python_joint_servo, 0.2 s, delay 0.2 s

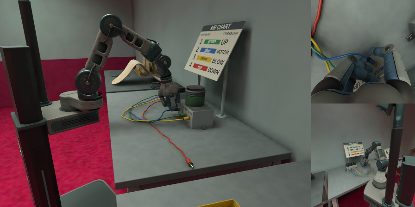R joints 80 -54 19 113 0 36 1, 456 -345 49, 18 -9 -98, 87 -45 20, 0, tips 0 22 128, 34 0 157, 0 -18 95, 2 0 148. Torso joints 582. Base. Camera -270 -1094 420, 60 74 -31, 77 -63 -1
arm.servo_j([1.398, -0.941, 0.333, 1.970, 0.001, 0.634, 0.016])
arm.gripper.move(0.000)
arm.move_thumb(0.000, 0.022, 0.128)
arm.move_index(0.034, 0.000, 0.157)
arm.move_middle(0.000, -0.018, 0.095)
arm.move_ring(0.002, 0.000, 0.148)
torso.move(0.582)
base.move(0.000, 0.000, 0.000)

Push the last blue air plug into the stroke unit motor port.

arm.servo_j([1.402, -0.943, 0.300, 1.979, -0.003, 0.659, 0.025])
arm.move_thumb(0.000, 0.029, 0.121)
arm.move_index(0.035, 0.000, 0.157)
arm.move_middle(0.000, -0.023, 0.096)
arm.move_ring(0.004, 0.000, 0.146)
